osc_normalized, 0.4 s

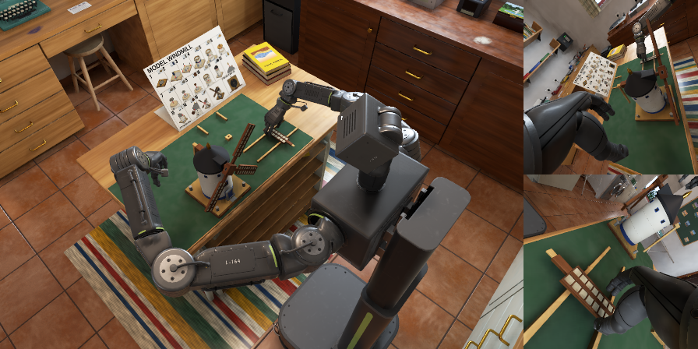R 626 -275 44, 19 0 -98, 0 100 0, 45, tips 13 10 105, 20 68 105, 5 68 106, -9 34 55, -18 33 50. L 560 290 339, 0 0 -100, -64 77 0, 50, tips 12 -8 104, 20 -71 105, 5 -70 105, -8 -34 55, -18 -33 50. Base. Camera -146 559 1226, 43 -42 -80, -73 -68 -3

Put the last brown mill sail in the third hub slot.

[-0.002, 0.000, -0.043, 0.000, 0.000, 0.000, 0.22, 0.001, 0.018, 0.000, 0.000, -0.035, 0.000, 0.000, -0.042, 0.000, 0.000, 0.000, 0.000, 0.000, 0.000, 0.000, 0.000, 0.000, 0.000, 0.000, 0.000, 0.000, -0.24, 0.000, 0.000, 0.000, 0.000, 0.000, 0.000, 0.000, 0.000, 0.000, 0.000, 0.000, 0.000, 0.000, 0.000, 0.000, 0.000, 0.000, 0.000]
